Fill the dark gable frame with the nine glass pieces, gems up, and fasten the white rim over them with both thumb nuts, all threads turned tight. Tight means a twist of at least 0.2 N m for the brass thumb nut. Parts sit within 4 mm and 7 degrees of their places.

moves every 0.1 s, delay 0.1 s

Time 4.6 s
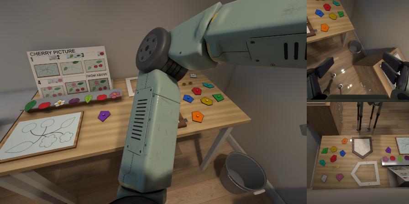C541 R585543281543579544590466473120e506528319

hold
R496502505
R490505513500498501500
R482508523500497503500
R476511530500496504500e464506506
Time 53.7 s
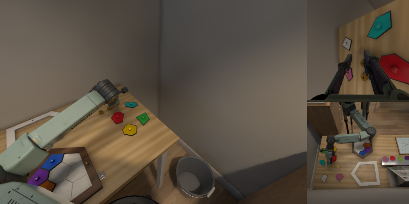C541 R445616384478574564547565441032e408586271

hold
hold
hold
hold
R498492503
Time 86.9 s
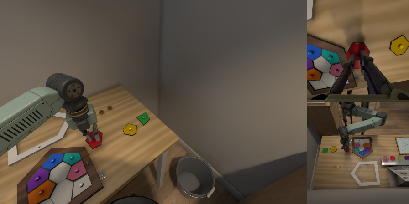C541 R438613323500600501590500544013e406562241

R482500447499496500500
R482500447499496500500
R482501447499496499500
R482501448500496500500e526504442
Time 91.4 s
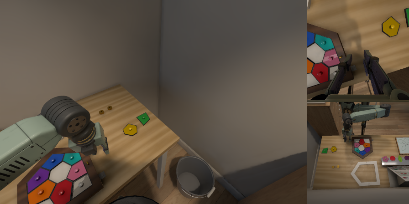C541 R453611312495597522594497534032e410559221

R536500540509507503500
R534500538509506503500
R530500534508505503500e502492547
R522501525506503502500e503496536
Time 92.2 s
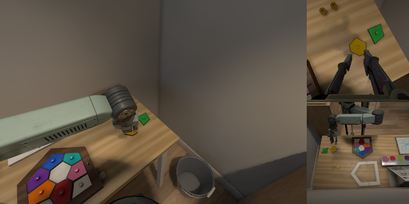C541 R474612336492592538598500522032e409551256

hold
hold
hold
R498502509495500499500
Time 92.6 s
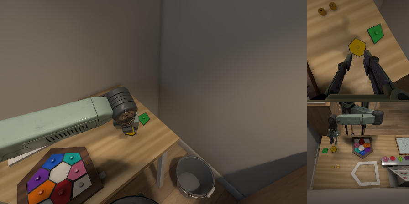C541 R475613336492592539598500521032e409551256

R496504518489500498500
R495509523482499496500
R494515523478499495500
R496522517478500496500
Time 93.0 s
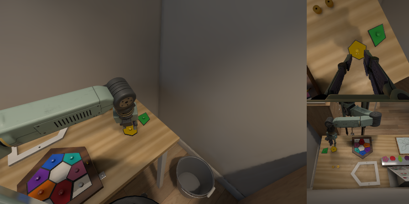C541 R473615342495596526598500521032e411551265

R498526509482500497500
R499523503490500498500
R499515501497500499475
R500507500
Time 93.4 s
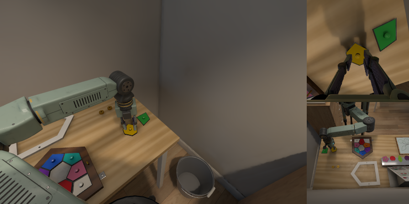C541 R472624347500600500598500521032e414556278

hold
R500501500
hold
hold
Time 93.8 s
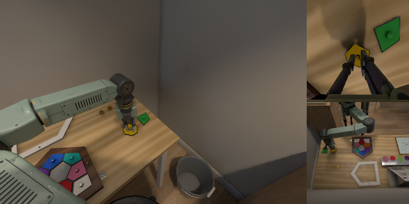C541 R472626347500600500598500521013e413557279

hold
hold
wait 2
R500490500
R498480499
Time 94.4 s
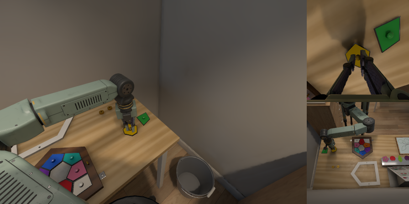C541 R472626347500600500598500521013e413557279

R490471492
R481471483500501500500
R470478474500502500500
R462488468499502500500
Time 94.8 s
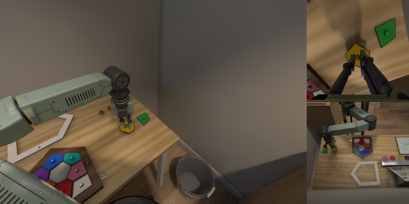C541 R468616344500600501598500521013e412553272

R459496466499502500500e488507448
R459499465499502500500e491511449
R458500465499502500500
R458500464500502500500
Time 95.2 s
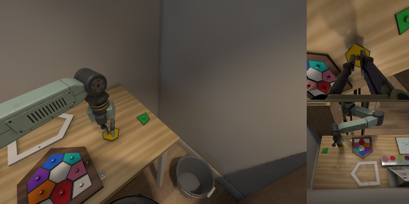C541 R452613330500600501598500518013e408554251

R459501465500502500500
R458501464499503501500
R459500465
R458500465500502501500
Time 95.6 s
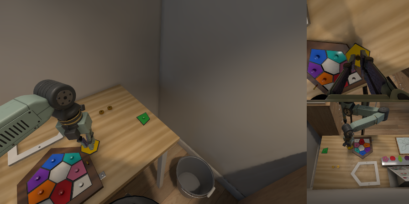C541 R435613315500600501599499514013e408559229

R459501466500502500500
R461504467
R470512475499501500500
R481518484
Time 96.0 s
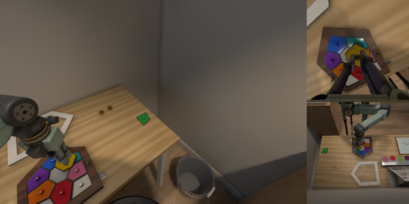C541 R418614301501600501599499512013e412563211

R490519493500501501500
R497514498
R501507500
hold
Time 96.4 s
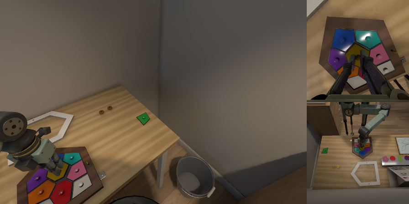C541 R413621297500600501599500511013e414568206

R500500500
hold
hold
R500502500
R500504500
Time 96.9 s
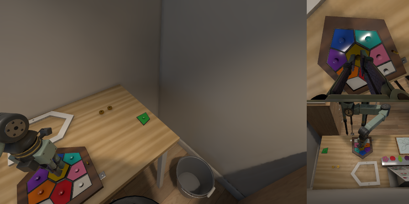C541 R413621297500600501599500511013e414568206

R500504500
R500503500
R500503500
R500503500500499500500
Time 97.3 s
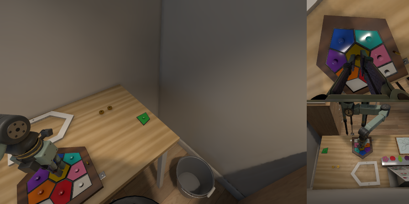C541 R413623297500600501599500511013e413569206

hold
hold
hold
R500500500500500500519
hold
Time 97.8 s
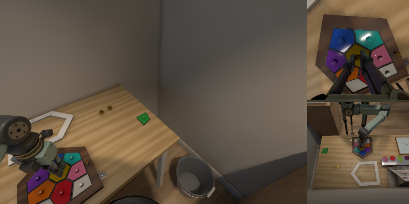C541 R413624297500600501599500512013e413569206

hold
hold
hold
hold
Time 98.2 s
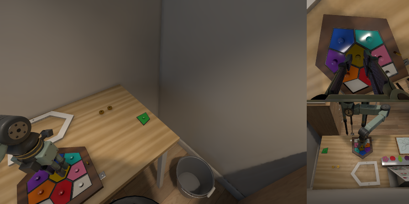C541 R413624297500600501599500512032e413569206

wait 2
R501490500
R503479502501500500500
R513471510504501500500
R524472518506501500500
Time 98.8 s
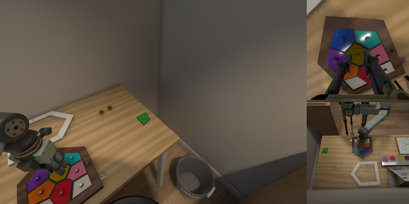C541 R413619297500600501599500512032e414567206

R535481526507501500500
R543491531509501501500e492499520
R546498533510501501500e490504521
R547500533511501500500
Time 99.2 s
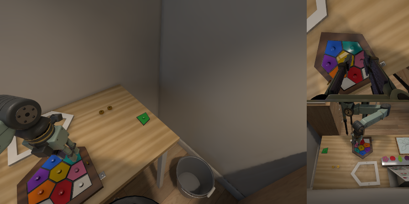C541 R426611307499599511599500510032e412564212

R547500534512501500500
R548500535512501500500
R546500534512501500500
R546500533513501501500
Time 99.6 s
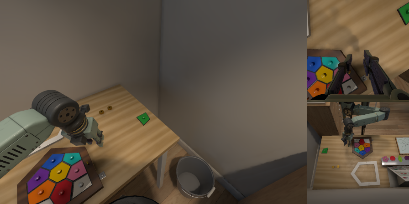C541 R446611321498596527600500509032e408564224

R547500534513501501500
R548499534512502501500
R547499533511502500500
R547499534511501500500
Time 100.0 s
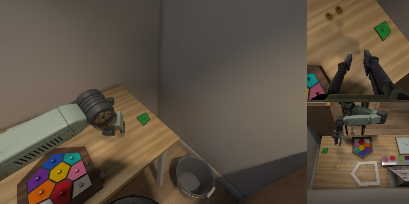C541 R465611335497591542600500507032e406560242

R544501532510501500500
R541503529509501501500
R530507521506501501500
R518511513504500500500
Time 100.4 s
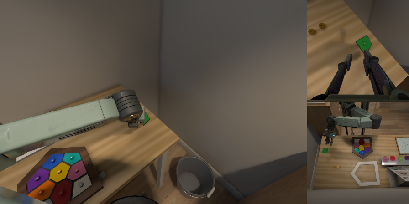C541 R483611348497584554600500506032e409556265

R508511507
R503508503502500500500
hold
R499501500
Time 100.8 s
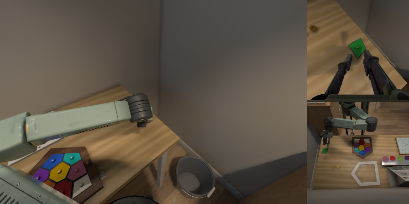C541 R488615351497582557600500506032e411557273

hold
hold
R500501507494500500500
R499501515488500499500
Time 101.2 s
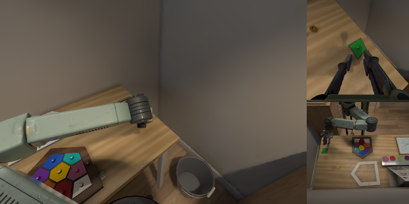C541 R488616351497581558600500506032e411558273

R498501521482500499500
R498502522477500499500
R499506523473500498500
R500510522473500498500
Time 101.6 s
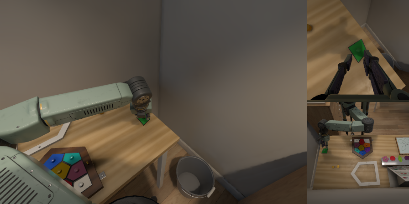C541 R488616359498593537600500506032e416555283

R500516515477500499500
R500520509482500499500
R500520504489500500500
R499514502496500500475
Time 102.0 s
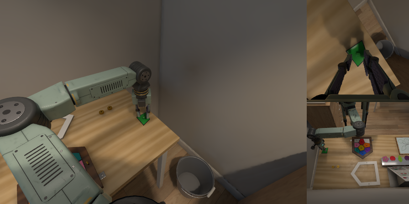C541 R488622365500600503600500506032e424559299

R500507500
hold
hold
hold
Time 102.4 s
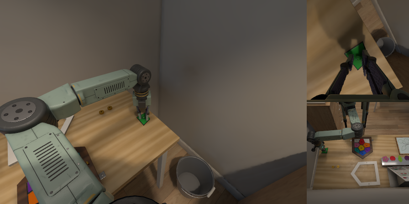C541 R488626366500600500600500505019e425561301

hold
hold
hold
hold
hold
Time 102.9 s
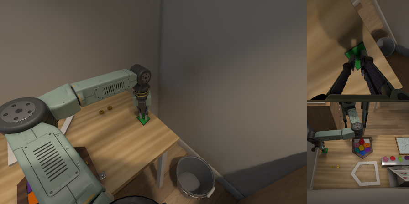C541 R487626366500600500600500506013e425561300

Re499508501
Re497516501
Re497521502
R500499500e498522503
R500490500500499500500e499510501
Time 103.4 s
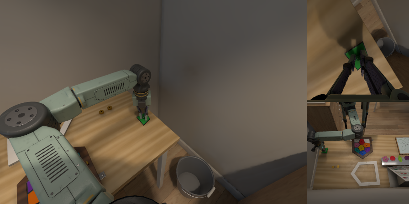C541 R487626366500600500600500506013e424566301

R498480498500498500500e500496499
R491471489500494501500
R483470476500489500500
R474479465500485500500
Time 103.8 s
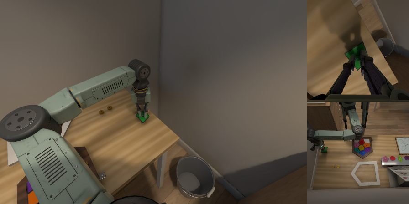C541 R486619364500600500600500509013e423566299

R468489457500482500500
R465497454499480500500
R464499452499479500500
R465500453499478499500
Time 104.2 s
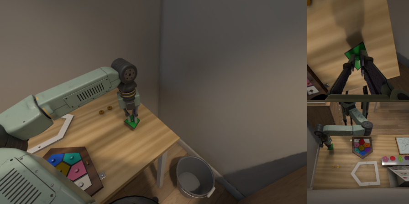C541 R474613348500600501594500534013e413562281

R466501454499477500500
R465501452499476500500e489502438
R465500452499476500500e493505436
R464500452499475499500
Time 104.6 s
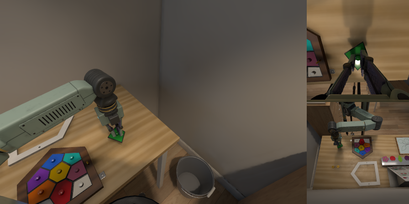C541 R460613328500600501579500562013e406562256

R464500453499474499500
R465500453499475500500
R465500453499476500500
R465501454499476500500
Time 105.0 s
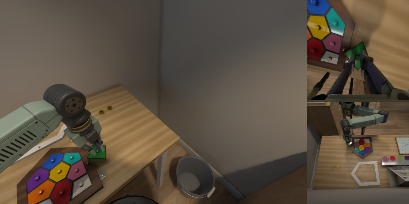C541 R445613309500600501552499586013e407564227

R464501453499476500500
R466500454499478500500e524515445
R465500453499479500500e526521448
R465501453499481500500e529517452
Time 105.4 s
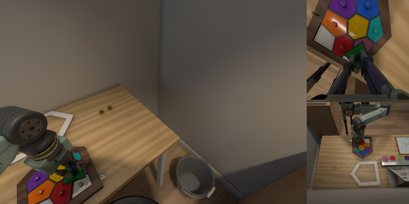C541 R430613289500600501521499598013e416568201

R466502454499482500500e531510457
R472510463499486501500e525513469
R479518473499489501500e519514478
R489520486499494500500
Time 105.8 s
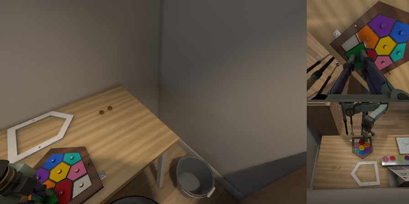C541 R417615271500600501496499600013e428575184

R496516495500497500500
R500509500
hold
hold
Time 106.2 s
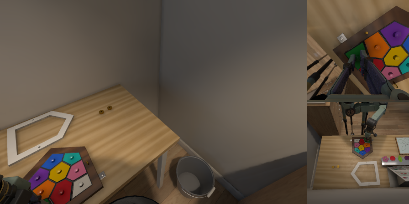C541 R414621268500600500490500599013e431579181

hold
R500502500
R499504500
R499504500
R500503500
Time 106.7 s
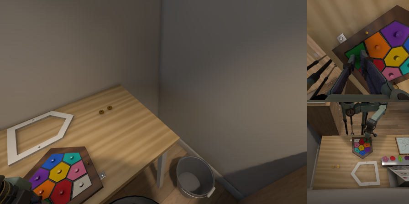C541 R414622268500600500490500599013e431579180

R501503500e500506500
Re499510501
R500501500
hold
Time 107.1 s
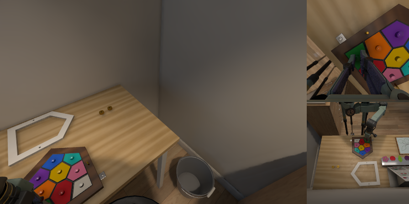C541 R414624268500600501490499599013e431582181

hold
hold
hold
R501500499500500500519
hold
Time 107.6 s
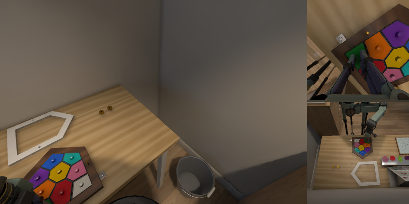C541 R414623268500600500490500599013e431582181

hold
hold
hold
hold
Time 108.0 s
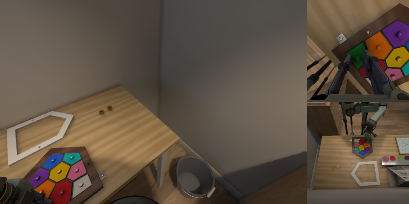C541 R415623267500600500490500599032e431582180

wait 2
R500490501500502501514e499488500
R499479503501505501500
R496472514503511504500e496468506
R492473526505518507500e494463509
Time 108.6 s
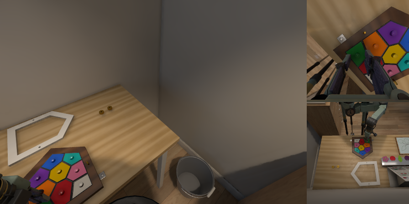C541 R414618268499600502495498600042e431579181

R490481537506523509500e488472516
R488490542506526511500e482493521
R488497543506526512500
R489499542505526512500
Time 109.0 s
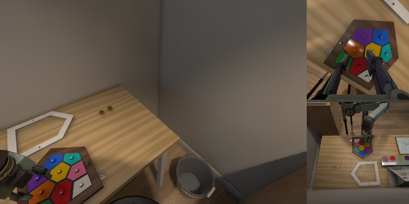C541 R410611284487599511528493596046e426568187

R489500540504526513500
R489500538503526515500
R489500537503525516500
R490500538502525516500
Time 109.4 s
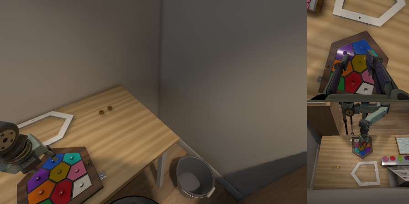C541 R406611300475594523562497578046e419570196

R490500539501525517500
R489500540500525517500
R489500540499523518500
R488500542498522518500
